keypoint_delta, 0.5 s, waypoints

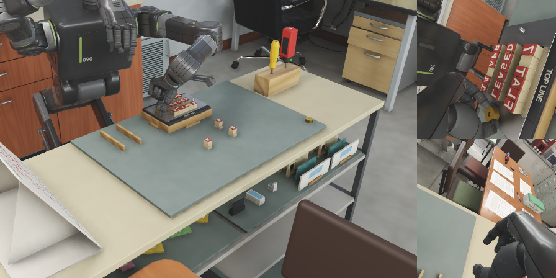R -195 470 1191, 0 100 0, 54 0 -84, 21, tips 15 22 124, 15 72 126, 6 43 74, -10 40 66, -22 39 60. L -124 729 1363, -34 94 -9, 26 0 -97, 9, tips 17 -30 124, 16 -64 125, 6 -45 62, -10 -43 56, -22 -41 51. Base. Camera 793, 2 52 85, 100 -4 0

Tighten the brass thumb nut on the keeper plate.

R500500501498500503504500495t500500500i500500500m501500499r500500500l500500500 L497483503510502491502502499t500504500i500497500m500501501r500500500l500500500 B500500500
